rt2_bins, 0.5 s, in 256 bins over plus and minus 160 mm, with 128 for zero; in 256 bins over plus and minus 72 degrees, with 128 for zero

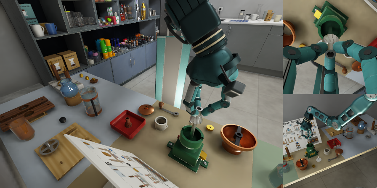R 591 38 213, 0 1 -100, -40 -92 -1, 12, tips 0 -13 152, 13 7 152, -13 8 152. Base. Camera 873 -66 447, -81 -15 -56, -16 99 -3

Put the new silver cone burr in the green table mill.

0 128 128 70 128 128 128 255 128 128 128 128 128 128 128 128 128 128 128 128
